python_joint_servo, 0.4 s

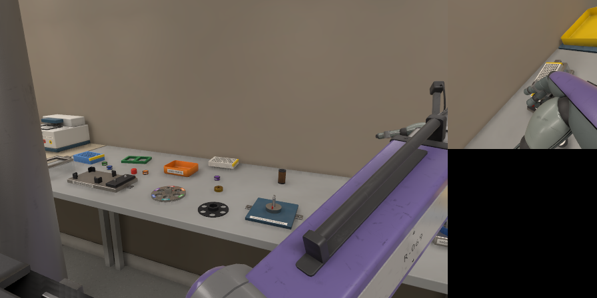R joints 32 111 29 43 -60 44, 659 -187 269, 62 70 -34, 67 -71 -22, 92, tips 15 -10 122, 20 103 119, 4 90 124, -13 96 122, -28 97 101. Torso joints 516. Base. Camera -150 -47 431, 88 38 -27, 40 -92 0
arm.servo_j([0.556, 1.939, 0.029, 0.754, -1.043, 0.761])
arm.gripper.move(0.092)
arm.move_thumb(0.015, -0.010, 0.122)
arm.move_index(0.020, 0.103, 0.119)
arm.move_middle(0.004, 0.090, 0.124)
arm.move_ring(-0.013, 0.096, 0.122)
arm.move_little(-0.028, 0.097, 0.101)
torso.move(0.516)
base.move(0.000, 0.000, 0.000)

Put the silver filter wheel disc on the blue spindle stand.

arm.servo_j([0.555, 1.937, 0.029, 0.754, -1.041, 0.761])
arm.gripper.move(0.065)
arm.move_index(0.016, 0.103, 0.119)
arm.move_middle(0.006, 0.037, 0.089)
arm.move_ring(-0.009, 0.032, 0.079)
arm.move_little(-0.018, 0.033, 0.072)
